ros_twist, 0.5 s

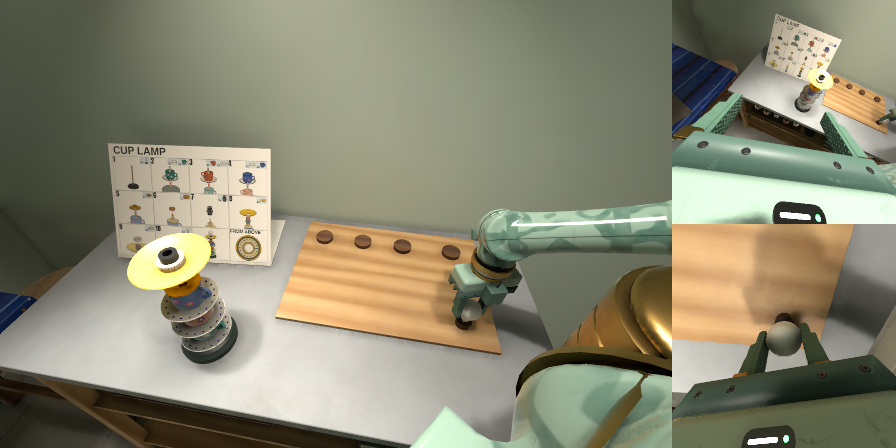R 241 -495 64, 0 0 -100, -52 -86 0, 43. L 385 278 469, 70 -48 -53, -56 -83 1, 110. Base. Head -39 40. Camera 134 -54 597, 59 -48 -64, -63 -78 0

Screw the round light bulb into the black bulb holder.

right_twist: {linear: {x: 0.006, y: 0.010, z: 0.076}, angular: {x: 0.00, y: 0.00, z: 0.17}}
right_gripper: {position: 0.033}
left_twist: {linear: {x: 0.000, y: 0.000, z: 0.000}, angular: {x: 0.00, y: 0.00, z: 0.00}}
left_gripper: {position: 0.110}
cmd_vel: {linear: {x: 0.000, y: 0.000}, angular: {z: 0.000}}
head: {pan: 0.00, tilt: 0.00}
